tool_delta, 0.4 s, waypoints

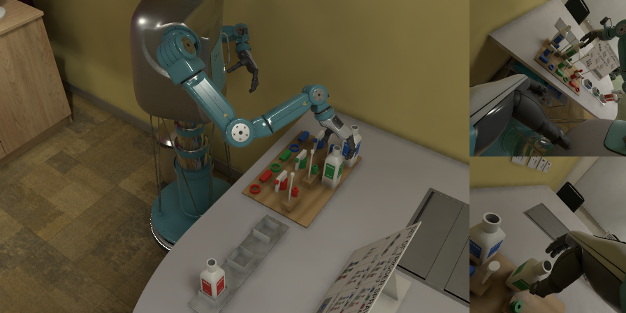R 342 1109 1197, 0 100 0, 80 0 -60, 72, tips 15 3 124, 21 90 126, 4 90 125. L 17 1097 1598, -46 22 -86, -77 -58 27, 96, tips 15 12 123, 21 -106 124, 4 -106 125. Base. Camera 1281, -1 69 72, 100 1 0

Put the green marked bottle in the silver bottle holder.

R499499547500500500501t500500500i500500500m500500500 L500500500 B500500500
